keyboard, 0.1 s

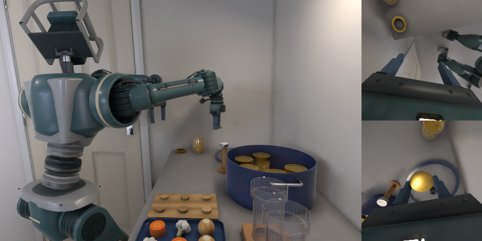R 181 222 1088, 0 100 0, 38 0 92, 56. L -130 179 1129, 1 100 -1, -49 0 -87, 90. Base. Camera 392, -1 17 99, 100 4 0

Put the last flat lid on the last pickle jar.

R> x9 B 2 1 2.1
